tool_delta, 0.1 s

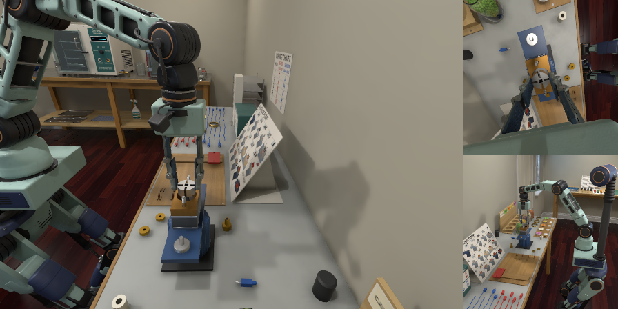R -97 287 411, 0 100 0, -100 0 -4, 41. Base. Camera 514, 2 47 88, 100 -3 0

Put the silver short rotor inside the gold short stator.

R500501500500500500494 B500500500
